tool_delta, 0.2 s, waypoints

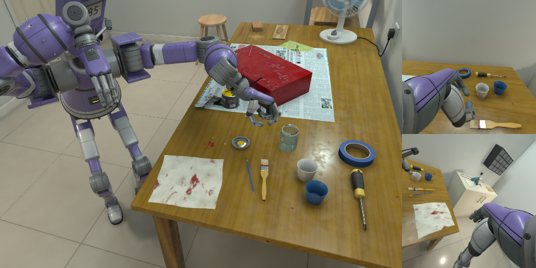R -304 463 783, 0 100 0, 46 0 -89, 96, tips 15 -12 123, 21 106 124, 4 106 125, -13 107 122. L 170 615 772, 11 85 -52, -99 4 -15, 4, tips 17 -33 107, 18 -61 108, 7 -43 74, -10 -40 66. Camera 767, -4 63 77, 100 6 0

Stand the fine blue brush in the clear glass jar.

R500500500 L482532539495485505499t500500499i500500501m500500500r500500500
